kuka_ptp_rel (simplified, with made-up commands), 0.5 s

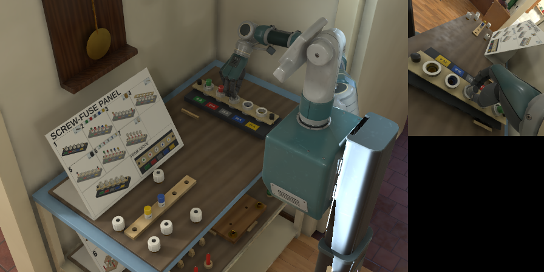R joints 71 61 -79 61 122 -84 -97, 534 -375 95, 0 1 -100, -1 100 1, 13, tips 15 33 124, 24 61 125, 6 62 125, -10 43 56, -22 42 51. Torso joints 679. Base. Camera -354 931 1309, 46 -58 -67, -79 -62 0

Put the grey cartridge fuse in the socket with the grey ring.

PTP_REL {A1 -0.05, A2 -0.02, A3 0.01, A4 -0.06, A5 0.00, A6 0.01, A7 -0.05}
GRIP(0.5)
SET_thumb({thumb_x 0.1, thumb_y -16.0, thumb_z 5.6})
SET_index({index_x 1.5, index_y 7.6, index_z 2.8})
SET_middle({middle_x 0.1, middle_y 7.0, middle_z 3.1})
